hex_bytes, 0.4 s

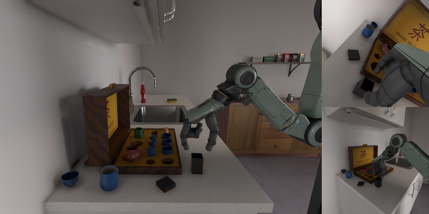R 122 257 513, 0 100 0, -100 0 9, 33, tips 19 20 148, 20 92 150, 8 52 90, -13 48 80. Base. Camera 354, 0 23 97, 100 0 0

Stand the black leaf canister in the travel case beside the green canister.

7F98029B1800800800B4F800800800800800800800800800800800800800800800
